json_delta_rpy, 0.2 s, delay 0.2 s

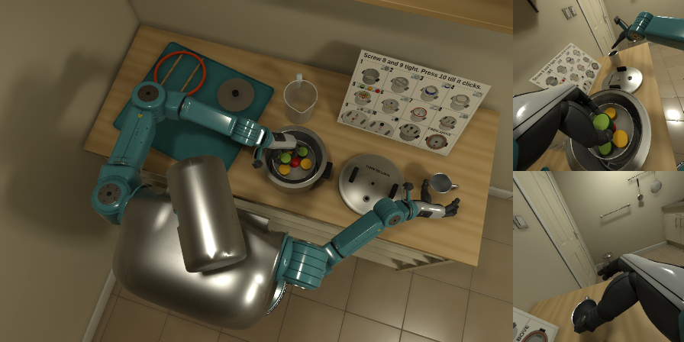R 422 -603 156, 84 -29 -45, -33 -94 0, 92, tips 15 -7 124, 21 101 125, 4 100 125. L 367 -103 203, -16 -13 -98, -64 77 0, 20, tips 15 -23 124, 15 -70 125, 7 -45 63. Base. Camera -42 -202 1395, 27 14 -95, 32 -95 -5

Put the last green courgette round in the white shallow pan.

{"right": {"grip": 0.97}, "left": {"position": {"x": -1.8, "y": -9.2, "z": -1.4}, "rotation": {"roll": -0.1, "pitch": -0.2, "yaw": -1.3}, "grip": 0.05}}
